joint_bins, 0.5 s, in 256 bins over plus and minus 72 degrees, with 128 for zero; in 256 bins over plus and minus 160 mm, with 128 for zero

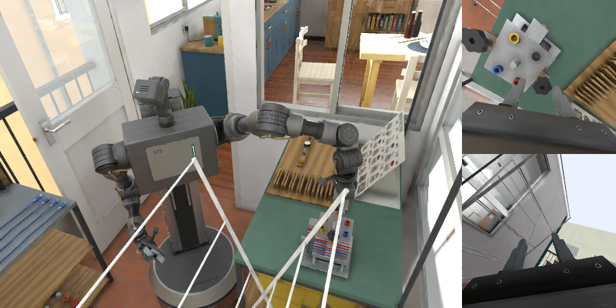R joints -33 -4 0 109 -21 47 116, 344 -174 785, 81 19 56, -31 -67 68, 50. L joints 125 4 117 83 65 38 -104, 532 515 983, 0 0 -100, -95 30 0, 54. Torso joints 624. Base. Camera 1220 -90 1862, -77 23 -59, 33 94 -6

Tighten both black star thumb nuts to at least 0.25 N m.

128 128 128 128 128 128 128 116 126 129 129 131 125 124 136 108 128 128 128 128
